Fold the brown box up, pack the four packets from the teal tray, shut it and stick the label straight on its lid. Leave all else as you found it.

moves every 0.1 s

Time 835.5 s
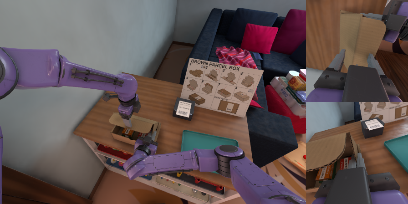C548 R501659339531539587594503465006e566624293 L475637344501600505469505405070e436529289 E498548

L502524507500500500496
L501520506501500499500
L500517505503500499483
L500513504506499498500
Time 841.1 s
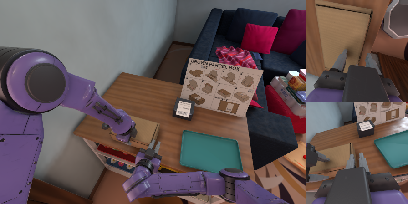C548 R504652322531539587594504465016e570636277 L472664335506598519470520407058e450535292 E498548

L500514498497500501500
L500511499
L500500499
L500484499
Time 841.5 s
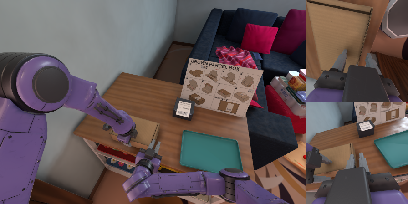C548 R504652322531539587594504465016e570636277 L471667334505598517470518406058e450537294 E498548

L500477500
L500480501
hold
hold
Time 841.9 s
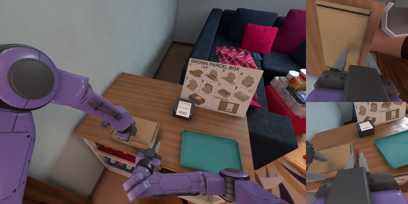C548 R504652322531539587594504465016e571636277 L471661334505598517470517406058e448533291 E498548

L501500500
hold
B496500502
B483500507
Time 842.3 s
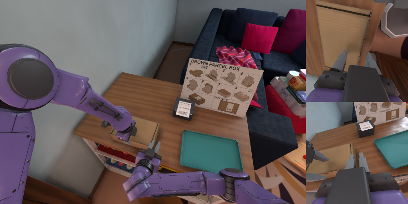C548 R504652322531539587594504465016e570636276 L472661334505599516470517406058e447533291 E498548

B467500514
B454499517
B450500518
B454500516
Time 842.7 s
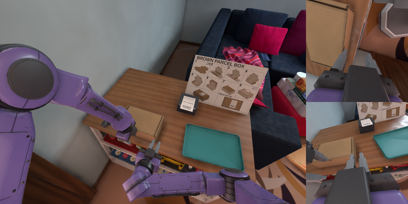C548 R504652322531539587594504465016e570636274 L472661334505599516470517406058e447533288 E498548

B467500511
hold
hold
hold
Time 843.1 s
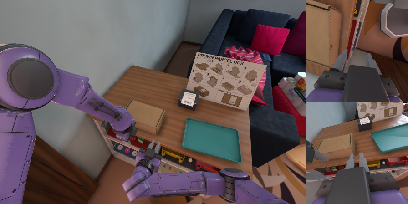C548 R504652322531539587594504465016e570636278 L472660334505598517470518406058e448533292 E498548

hold
hold
hold
hold
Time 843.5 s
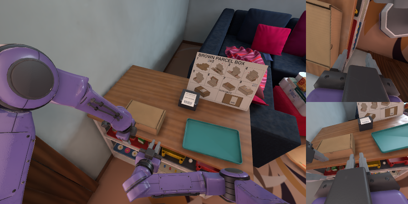C548 R504652322531539587594504465016e570636277 L472661334505598517470517406058e448533292 E498548

hold
hold
hold
hold
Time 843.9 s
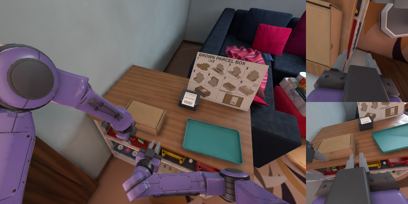C548 R504652322531539587594504465016e570636276 L472661334505599516470517406058e447533291 E498548

R515503518497497486503 L502495517499487495495
R529507539494494471505 L503491536497474491491
R542510556491491459500 L505488552496463487500
R544511560490491457500 L505488555496461486495
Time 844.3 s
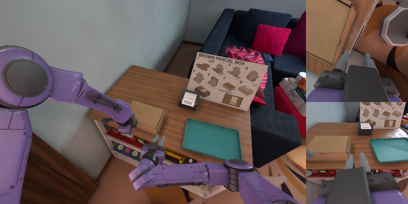C548 R511654333536534587593477471021e575629285 L472658344510598516494516401049e442536294 E498548

R544511558490491458500 L505487554497461486500
R544510556491491458504 L505486553497461487495
R544509556491491458500 L505486552497461487500
R545509557490491458503 L505487553497461486496
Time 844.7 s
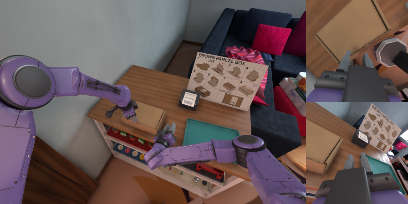C548 R527658353541523588571431485025e581612298 L474654362518597518543509410039e439542298 E498548

R544510558490492458500 L504487554497461486500
R544510557490491458500e495466517 L504487554497461486495
R543510556490491457500e491473513 L505487553497461486500
R541509552490491460500e485474513 L506487549497463487500
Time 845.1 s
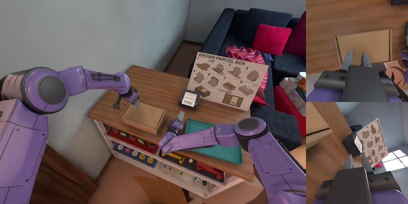C548 R542661373541511590527404500028e580599305 L476649381524594524580495440030e441551301 E498548

R528506537493494472500e484480510 L505491535498474491500
R514503519496497486503e489488506 L502495518
hold
R498500498
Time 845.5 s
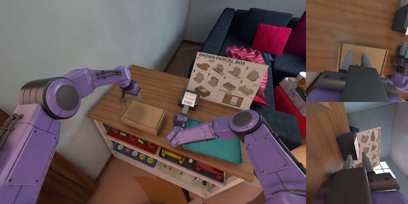C548 R549663382539506592502400506031e575594307 L477647390525593527591487460030e443557303 E498548

R498500497500500501500
hold
R500501500
hold
